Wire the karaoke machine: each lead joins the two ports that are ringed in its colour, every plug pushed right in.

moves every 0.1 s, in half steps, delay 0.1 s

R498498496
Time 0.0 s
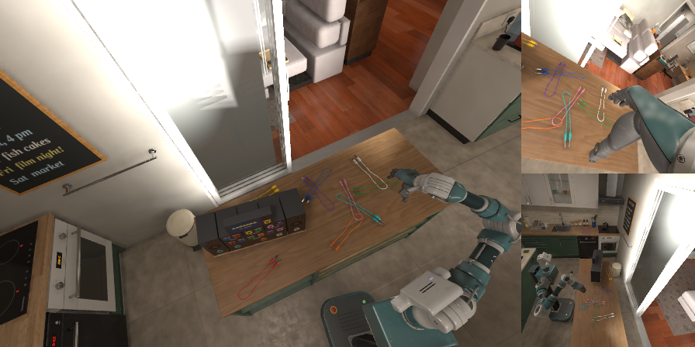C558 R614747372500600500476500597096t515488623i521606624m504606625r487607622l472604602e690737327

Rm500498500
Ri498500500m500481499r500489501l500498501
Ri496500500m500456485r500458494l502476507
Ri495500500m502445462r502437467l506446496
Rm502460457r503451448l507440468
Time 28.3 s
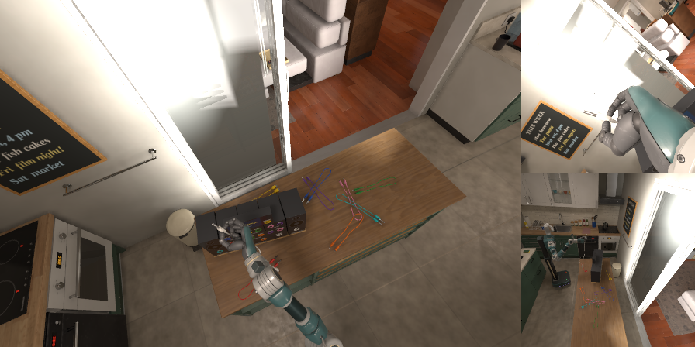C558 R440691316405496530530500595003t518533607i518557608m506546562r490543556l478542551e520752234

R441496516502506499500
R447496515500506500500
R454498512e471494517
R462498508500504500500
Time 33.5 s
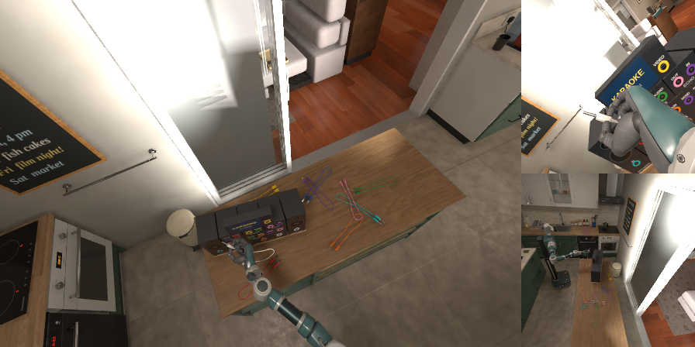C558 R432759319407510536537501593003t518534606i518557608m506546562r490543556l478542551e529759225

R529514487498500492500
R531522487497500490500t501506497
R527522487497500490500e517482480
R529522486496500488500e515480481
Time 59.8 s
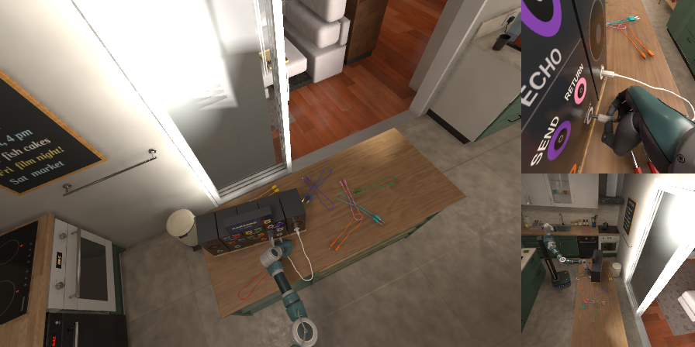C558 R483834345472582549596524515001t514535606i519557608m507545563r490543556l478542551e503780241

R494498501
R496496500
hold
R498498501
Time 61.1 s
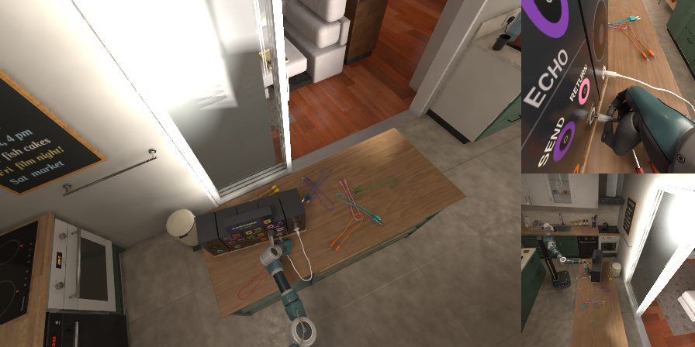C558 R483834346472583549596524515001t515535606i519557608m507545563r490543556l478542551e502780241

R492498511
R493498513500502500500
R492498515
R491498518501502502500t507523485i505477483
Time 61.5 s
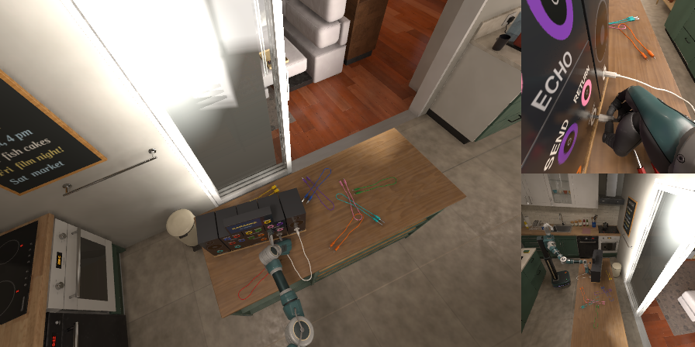C558 R483834347473583549596524513001t513535606i519557608m507545563r490543556l478542551e499781242

R489498519
R491498518500502500500
R492498511
R493498508
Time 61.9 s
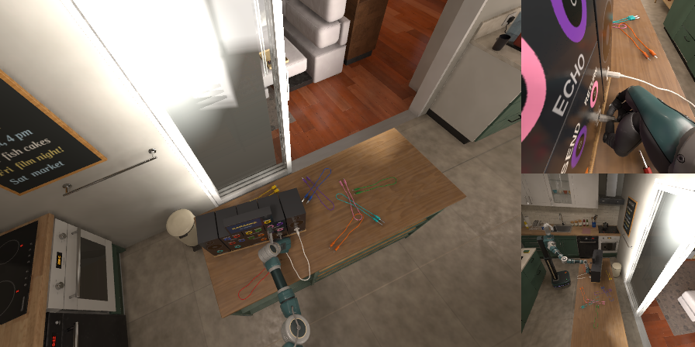C558 R482834350473583549596524511000t512536605i519557608m507545563r490543556l478542551e496781244

hold
hold
R495498503t505513493i503486492
R496498497t500501499i500498499
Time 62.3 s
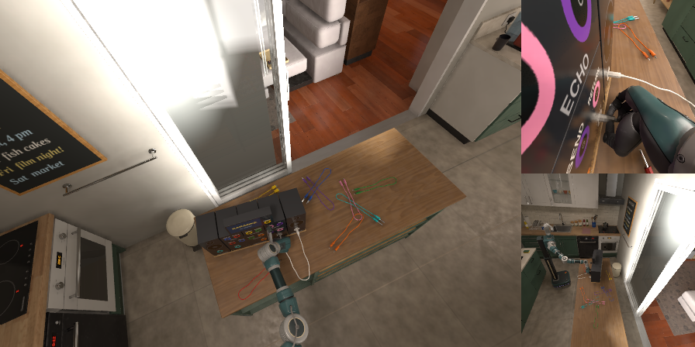C558 R482834350474583549596524511000t512536605i519557608m507545563r490543556l478542551e495781244

Rt500499500i500501500
R496498497t500498500i500501500
R498494496t500497500i500501500
R503486492t500497501i500501500
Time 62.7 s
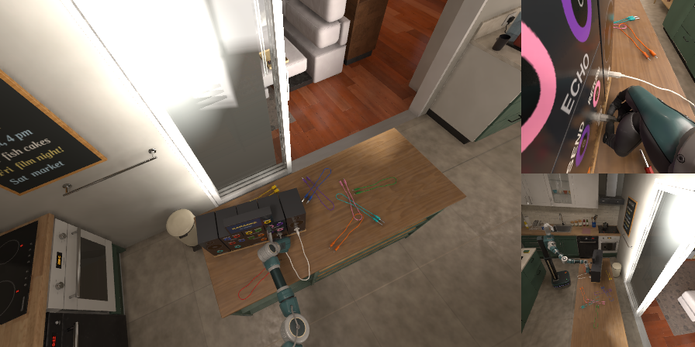C558 R481834350473583549596524511003t512534605i518560608m507545563r490543556l478542551e496781244

R510474479t501492500i499508499m500499504r500499502l500499501
R516466465t503494501i499509499m500498507r500498506l501498505
R524462450t504496500i499506499m500498507r500499505l500499504
R523462444i500501500m499500506r500499503l501499506
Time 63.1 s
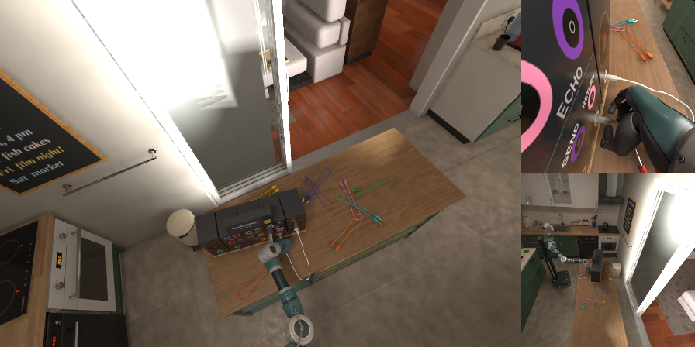C558 R483830347473583549596524512013t513527606i517567608m507544567r490542558l478541552e502779242

R519470453t502500500m499501504r500498504
R512480467l501499504
R505490484m500500502r500499503
R501496493
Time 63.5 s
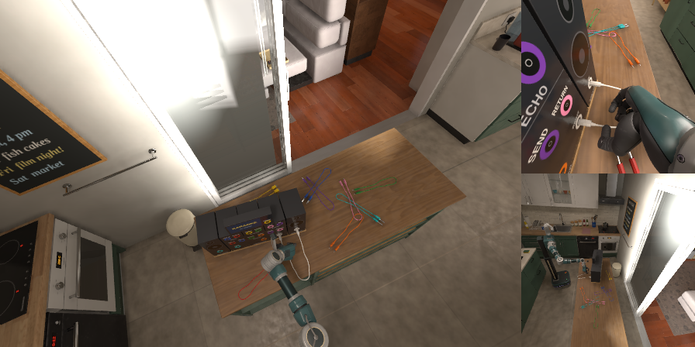C558 R487824338473583549596524511014t516526606i517568608m506544573r490539564l479539558e513774237

Rr500501501
Rr500501501
R500496496t500497500i499503500
R491490491500496500500t500491501i499508500
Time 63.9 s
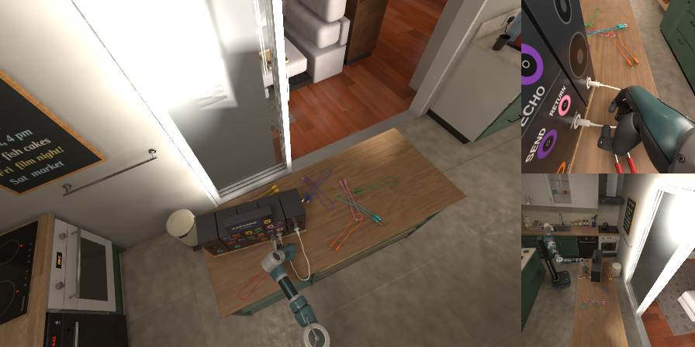C558 R487824337473583549596524511014t517526606i517568608m506543574r490540565l479539559e513773236

R480482488502490499500t499486505i498513505
R462470479504482498500t498485512i498516513
R449460470504476500500t499487515i499514516
R438452462504470500500t502491512
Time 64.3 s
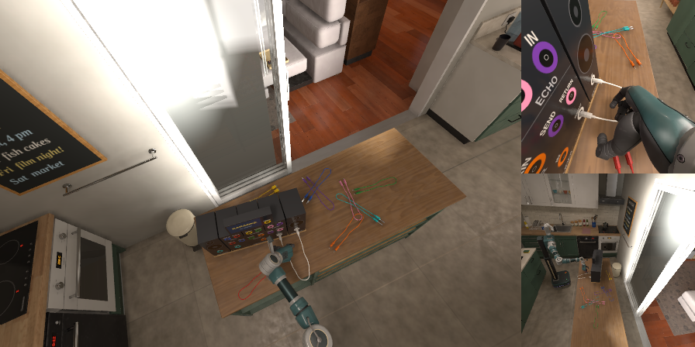C558 R482820334470582548595523520039t515511615i515585618m506543574r490540566l479539560e515772235

R435452459506464499500t502495506
R435456456505462497500t501499502i500500501
R439460455505464497500t498500500
R440466456504464500500t499499500
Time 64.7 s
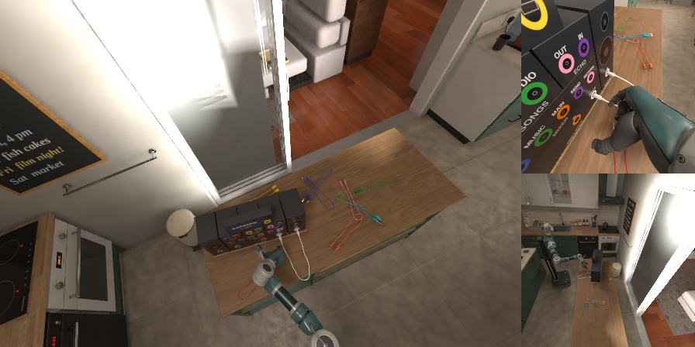C558 R468810326460581542588521544048t517504625i515590625m506543574r490540566l479539560e520767232

R440474456504464500500t499499500
R440482456504462500500
R440488456506462499500
R440494456506464499500
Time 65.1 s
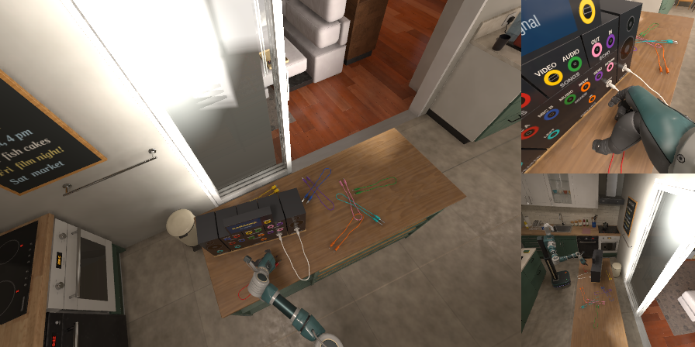C558 R456806317450580533573519565049t515503624i515590625m506543574r490540566l479539560e524764230

R440500456505464497500
R438504457504464498500
R438506457504464500500
R440508456504464500500
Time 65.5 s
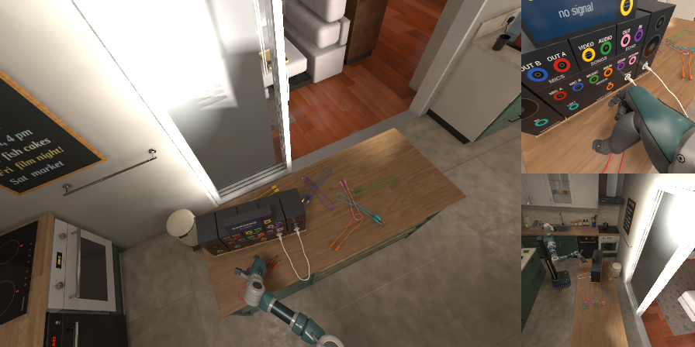C558 R443806308444580523555515582049t515503624i515590625m506543574r490540566l479539560e525763229

R440508456506462499500
R440508456505462497500
R438508457505464497500
R444508461504468500500
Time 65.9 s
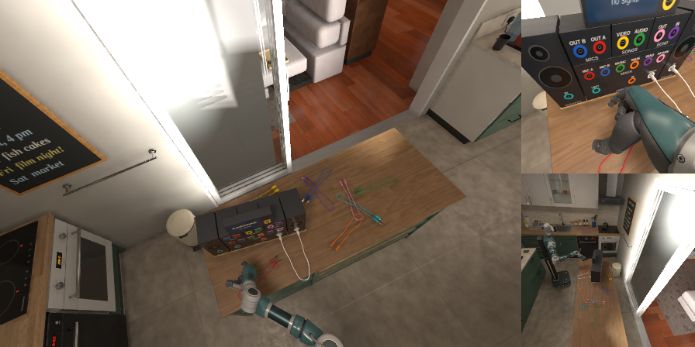C558 R431808299441580510531511594049t515503624i515590625m506543574r490540566l479539560e524764229

R452506466504472500500
R464504473503478501500
R476500483502486499500
R488500490
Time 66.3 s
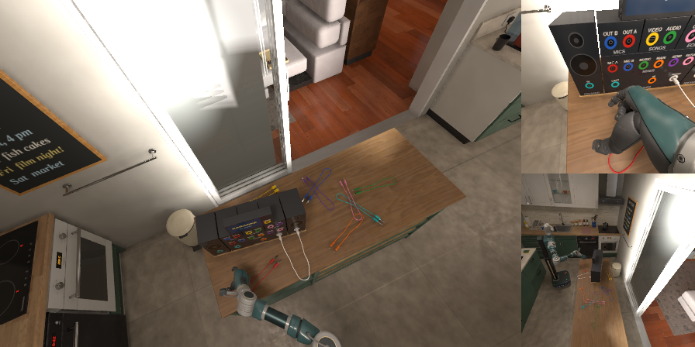C558 R422809293440580501514509599049t515503624i515590625m506543574r490540566l479539560e522766230

R497498495500498500500
hold
hold
hold
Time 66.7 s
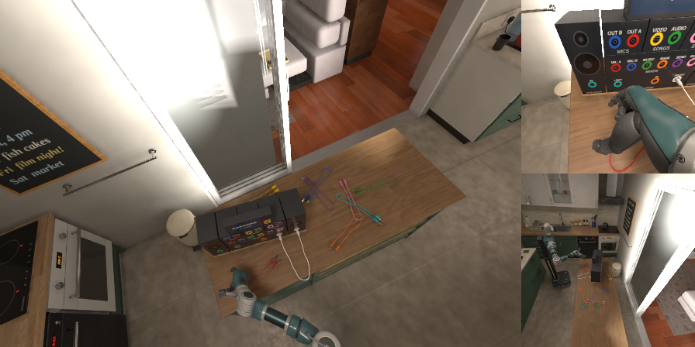C558 R421809293440580500512509599049t515503624i515590625m506543574r490540566l479539560e522767231

B499499500
B498496500
B497493501
B496489502
B495486503
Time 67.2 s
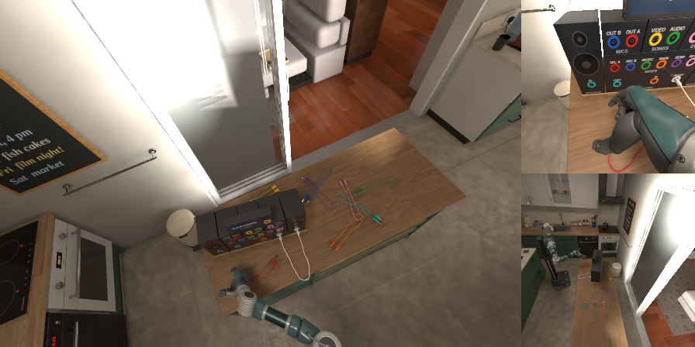C558 R422809293440580500512509599049t515503624i515590625m506543574r490540566l479539560e523767231

B493483503
B492481503
B491479504
R498498496 B490476505
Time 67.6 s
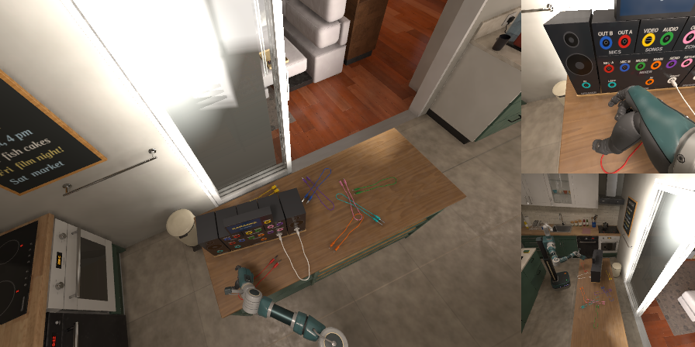C558 R428810295440580500511509599049t515503624i515590625m506543574r490540566l479539560e529767234

B489473505
B487470505
B486467506
B485465507
